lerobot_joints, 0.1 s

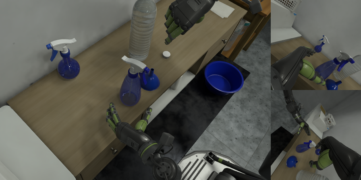R joints 112 27 -91 95 107 -58 -20, 480 21 309, 26 -3 -97, 10 100 0, 32, tips 15 14 124, 15 79 125, 7 43 74, -10 40 66, -21 39 59. L joints -5 57 -22 129 -17 -34 148, 468 206 129, 61 -75 -26, -78 -63 -1, 96, tips 15 13 123, 22 -106 124, 4 -106 125, -13 -107 122, -28 -104 102. Torso joints 342. Camera 270 489 762, 31 -46 -83, -74 -67 9
{"right_j1.pos": 111.7, "right_j2.pos": 26.8, "right_j3.pos": -90.6, "right_j4.pos": 94.7, "right_j5.pos": 107.2, "right_j6.pos": -58.0, "right_j7.pos": -19.7, "right_grip.pos": 34, "right_thumb_x.pos": 14.9, "right_thumb_y.pos": 14.1, "right_thumb_z.pos": 124.5, "right_index_x.pos": 15.0, "right_index_y.pos": 79.4, "right_index_z.pos": 125.1, "right_middle_x.pos": 6.7, "right_middle_y.pos": 43.1, "right_middle_z.pos": 73.8, "right_ring_x.pos": -9.7, "right_ring_y.pos": 40.1, "right_ring_z.pos": 65.8, "right_little_x.pos": -21.4, "right_little_y.pos": 39.2, "right_little_z.pos": 59.1, "left_j1.pos": -4.8, "left_j2.pos": 57.0, "left_j3.pos": -22.5, "left_j4.pos": 129.3, "left_j5.pos": -16.7, "left_j6.pos": -33.7, "left_j7.pos": 147.6, "left_grip.pos": 100, "left_thumb_x.pos": 15.5, "left_thumb_y.pos": 12.5, "left_thumb_z.pos": 122.8, "left_index_x.pos": 21.5, "left_index_y.pos": -106.1, "left_index_z.pos": 124.0, "left_middle_x.pos": 3.6, "left_middle_y.pos": -106.2, "left_middle_z.pos": 125.4, "left_ring_x.pos": -12.6, "left_ring_y.pos": -106.8, "left_ring_z.pos": 121.8, "left_little_x.pos": -28.1, "left_little_y.pos": -104.3, "left_little_z.pos": 102.3, "t1.pos": 341.6}

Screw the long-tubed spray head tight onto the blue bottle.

{"done": true}
